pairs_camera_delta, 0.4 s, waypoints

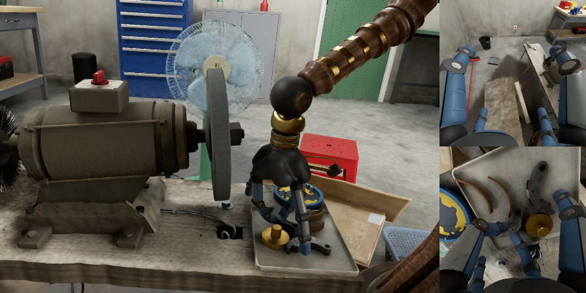R 125 161 752, -6 92 39, -91 11 -40, 10, tips 0 -24 178, 116 0 177, 0 5 176, -117 0 177. L 98 -224 -140, -87 33 37, -17 -90 41, 195, tips 0 110 179, 110 0 179, 0 -110 179, -110 0 179. Base. Camera 460, 6 -92 -38

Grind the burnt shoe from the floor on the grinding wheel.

R: position x=+0 y=-16 z=-7 rotation rx=-0.2 ry=-0.1 rz=+0.1 grip=-10 thumb thumb_x=+0 thumb_y=+8 thumb_z=-4 index index_x=+0 index_y=+0 index_z=+0 middle middle_x=+0 middle_y=-9 middle_z=-5 ring ring_x=+1 ring_y=+0 ring_z=+0 | L: position x=+0 y=+0 z=+0 | base forward=+0 left=+0 turn_left=+0.0
